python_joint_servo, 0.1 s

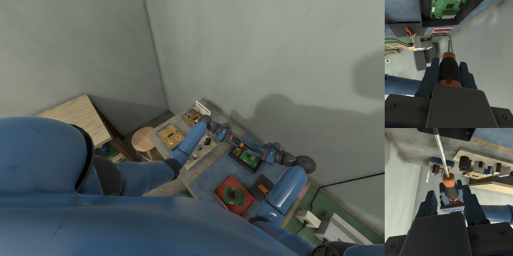R joints 25 2 111 60 -100 88, 489 -196 981, 38 76 -53, -92 24 -32, 44. L joints -16 19 80 64 -84 82, 516 -116 959, -8 -91 -42, 92 -23 31, 33. Torso joints 708. Base. Camera 98 22 1622, 54 17 -83, 30 -95 0
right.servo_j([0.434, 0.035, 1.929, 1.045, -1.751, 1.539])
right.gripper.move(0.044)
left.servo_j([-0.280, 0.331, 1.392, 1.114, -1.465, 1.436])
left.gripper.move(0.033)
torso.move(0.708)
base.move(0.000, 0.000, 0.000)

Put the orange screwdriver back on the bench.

right.servo_j([0.425, 0.032, 1.925, 1.039, -1.740, 1.535])
left.servo_j([-0.279, 0.332, 1.392, 1.115, -1.465, 1.436])
left.gripper.move(0.023)
